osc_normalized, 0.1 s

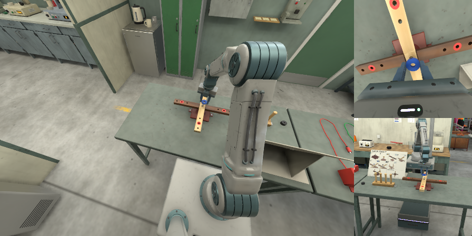R 578 136 138, -1 0 -100, -18 -98 0, 37. Base. Camera -7 170 728, 55 15 -82, 27 -96 0

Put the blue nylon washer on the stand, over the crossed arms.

[0.001, 0.006, -0.017, 0.000, 0.000, 0.000, 0.51, 0.000, 0.000, 0.000]
